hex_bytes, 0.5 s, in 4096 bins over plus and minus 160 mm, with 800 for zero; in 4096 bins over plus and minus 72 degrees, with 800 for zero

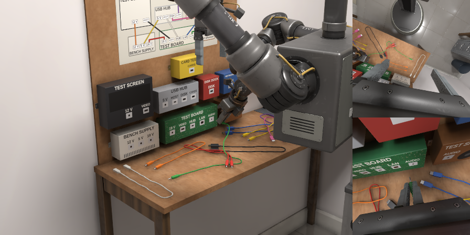R 162 701 1865, -40 81 42, 72 0 69, 9. L 97 350 1465, 0 100 0, -63 0 -78, 110. Base. Camera 780, -1 35 94, 100 2 0

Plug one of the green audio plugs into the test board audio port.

88485B8B77E77FE828F00800800800800800800000800800800
